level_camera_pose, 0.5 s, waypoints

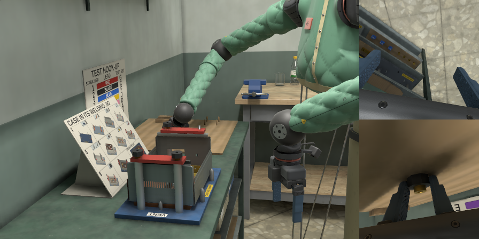R -70 556 1867, -35 71 62, -87 1 -50, 31. L 252 480 962, 0 100 0, 18 0 -98, 110. Base. Camera 583, -1 24 97, 100 4 0
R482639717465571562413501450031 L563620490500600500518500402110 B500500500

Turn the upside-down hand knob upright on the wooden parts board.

R482634717468576556413500450000 L563620491
